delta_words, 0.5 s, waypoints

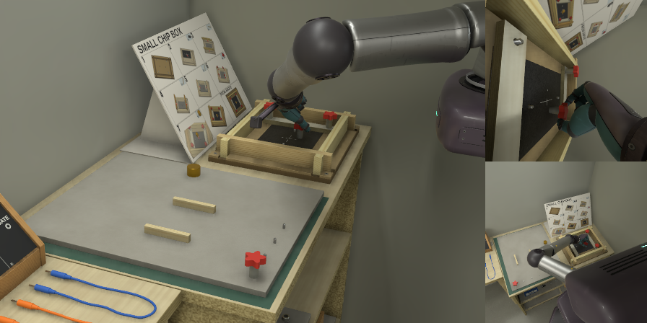R 172 575 1522, 59 73 34, -43 -6 90, 16, tips 14 25 124, 15 68 125, 6 45 62, -10 43 55, -22 42 51. Base. Camera 630, 2 41 91, 100 -4 0

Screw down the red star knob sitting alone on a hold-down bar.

R right 0 tipleft 1 open 15t500489500i500511500m500498510r500498507l501498506 B499500500
